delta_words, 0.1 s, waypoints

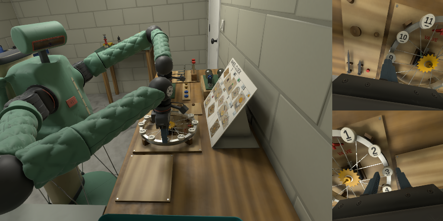R -44 490 678, 0 100 0, -8 0 -100, 45. L -33 480 937, 0 100 0, -9 0 -100, 0. Base. Camera 559, -4 48 88, 100 8 0

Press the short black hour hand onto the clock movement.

R left 4 up 39 near 4 tipaway 0 L left 15 away 16 cw 14 B500500500
